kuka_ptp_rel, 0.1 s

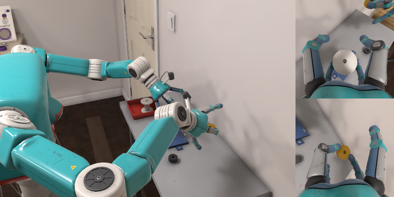R joints 64 73 -55 105 -119 44 -53, 614 -285 168, 76 30 -58, 35 -93 -2, 29, tips 0 -21 123, 76 0 122, 0 21 122, -76 0 122. L joints 72 13 -46 79 -131 62 -26, 576 -111 142, 48 -60 -64, -25 -80 55, 81, tips 0 54 123, 54 0 123, 0 -41 124, -41 0 123. Torso joints 417. Base. Camera 211 -918 711, 26 82 -51, 95 -32 -4

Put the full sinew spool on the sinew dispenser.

R: GRIP(14.1)
L: PTP_REL {A1 -1.06, A2 -0.06, A3 -0.68, A4 -0.01, A5 -0.68, A6 -1.01, A7 -0.01}
L: GRIP(66.8)
